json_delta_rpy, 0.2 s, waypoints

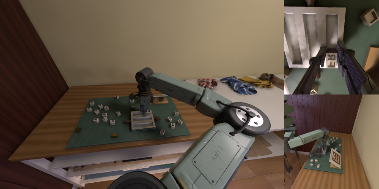R 644 -68 58, 0 0 -100, 100 1 0, 23. Base. Camera 241 -10 513, 78 -9 -62, -11 -99 0

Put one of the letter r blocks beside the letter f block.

{"arm": {"position": {"x": 0.5, "y": -1.3, "z": -0.2}, "rotation": {"roll": -0.2, "pitch": -0.1, "yaw": 0.0}, "grip": 0.26}, "base": {"forward": -0.6, "left": -0.4, "turn_left": 0.0}}
